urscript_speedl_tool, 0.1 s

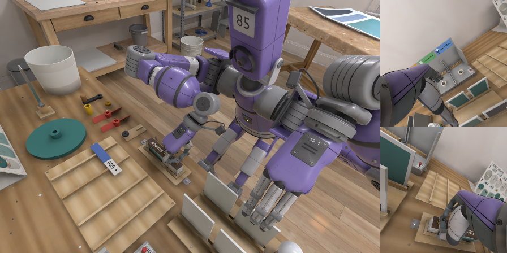R -8 567 403, 0 100 0, -86 0 -51, 7, tips 18 31 107, 18 60 108, 6 45 63, -10 43 56. L 163 333 179, 0 100 0, 69 0 72, 96, tips 15 12 123, 21 -106 124, 4 -106 125, -13 -107 122. Base. Camera 632, 5 71 71, 100 -7 0

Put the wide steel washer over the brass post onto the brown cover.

speedl(in_tool([-0.004, 0.009, 0.020, 0.00, 0.00, 0.00]), a=5) # right
rq_move(255) # right
set_thumb([0.000, 0.000, 0.000]) # right
set_index([0.000, 0.000, 0.000]) # right
set_middle([0.000, 0.000, 0.000]) # right
set_ring([0.000, 0.000, 0.000]) # right
speedl(in_tool([0.000, 0.000, 0.000, 0.00, 0.00, 0.00]), a=5) # left
rq_move(0) # left
set_thumb([0.000, 0.000, 0.000]) # left
set_index([0.000, 0.000, 0.000]) # left
set_middle([0.000, 0.000, 0.000]) # left
set_ring([0.000, 0.000, 0.000]) # left
set_base([0.000, 0.000, 0.00])
